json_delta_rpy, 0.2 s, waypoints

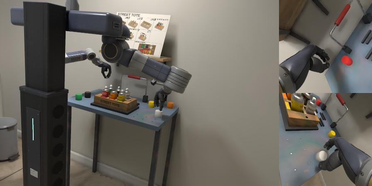R 453 -320 70, 0 0 -100, 76 65 0, 60, tips 15 9 124, 24 84 125, 6 84 126, -10 40 66, -22 39 60. L 632 193 151, 32 9 -94, -88 40 -26, 7, tips 15 -36 124, 24 -57 125, 6 -58 126, -10 -41 57, -21 -41 52. Base. Camera -727 -706 460, 88 39 -25, 43 -90 11

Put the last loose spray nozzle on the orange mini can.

{"right": {"position": {"x": 0.0, "y": -1.0, "z": 0.0}, "thumb": {"thumb_x": 0.1, "thumb_y": 0.1, "thumb_z": 0.0}, "index": {"index_x": 0.3, "index_y": 0.5, "index_z": 0.2}, "middle": {"middle_x": 0.0, "middle_y": 0.2, "middle_z": 0.0}, "little": {"little_x": 0.2, "little_y": -0.1, "little_z": 0.0}}, "left": {"position": {"x": -73.5, "y": -66.6, "z": 7.2}, "rotation": {"roll": 0.1, "pitch": 0.5, "yaw": 0.2}, "grip": 0.00, "thumb": {"thumb_x": 1.0, "thumb_y": -16.0, "thumb_z": -5.8}, "index": {"index_x": -1.6, "index_y": 6.3, "index_z": -2.3}, "middle": {"middle_x": -0.4, "middle_y": 8.2, "middle_z": -3.8}, "ring": {"ring_x": -0.6, "ring_y": -0.5, "ring_z": -0.5}, "little": {"little_x": 0.5, "little_y": 0.5, "little_z": 0.5}}, "base": {"forward": 0.2, "left": 0.0, "turn_left": 0.1}}
